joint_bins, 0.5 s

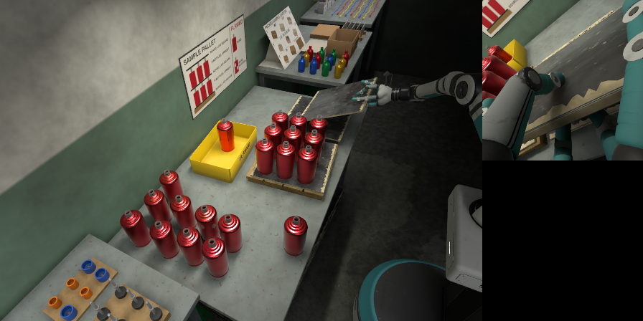R joints 67 63 65 93 61 55, 570 -628 217, 96 -3 -27, -27 1 -96, 6, tips 0 -9 146, 90 -30 145, 5 10 146, -6 10 145, -90 -31 144. Torso joints 590. Base. Camera 443 770 1040, 38 -62 -69, -88 -46 -8

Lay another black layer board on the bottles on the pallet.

115 93 180 180 119 95 25 128 128 128 128 128 128 129 127 127 127 128 128 129 129 129 128 128 128 128
